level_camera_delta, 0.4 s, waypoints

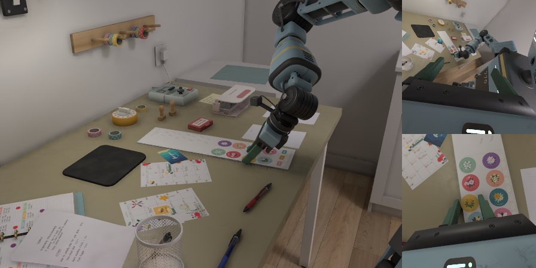R 132 508 952, -51 82 25, 34 -7 94, 42. L 204 -53 459, -8 45 89, 87 -41 29, 110. Camera 527, 0 42 91, 100 0 0

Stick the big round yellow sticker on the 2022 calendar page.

R499506500491500502496 L499500501
